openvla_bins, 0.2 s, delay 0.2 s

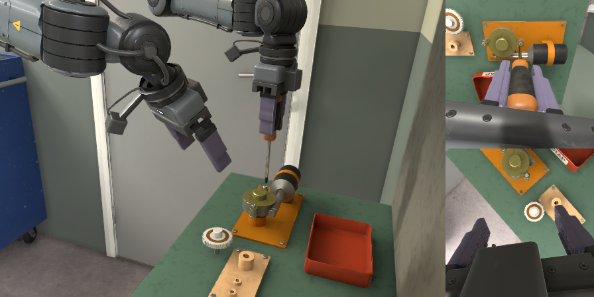R -34 3 643, 37 68 63, 61 34 -72, 94. L 95 -45 759, -4 92 39, 52 -31 79, 28. Base. Camera 461, 5 -92 -40

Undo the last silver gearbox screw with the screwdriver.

128 128 128 128 128 128 255 127 129 128 124 205 161 0 128 128 128
